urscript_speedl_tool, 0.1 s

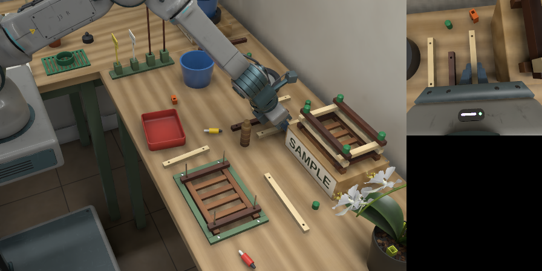R 231 811 895, 52 82 23, 43 -1 -90, 13. Base. Camera 828, 1 69 72, 100 -1 0

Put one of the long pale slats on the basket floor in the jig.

speedl(in_tool([0.078, 0.001, -0.137, -0.16, -0.02, 0.21]), a=5)
rq_move(255)
set_base([0.000, 0.000, 0.00])
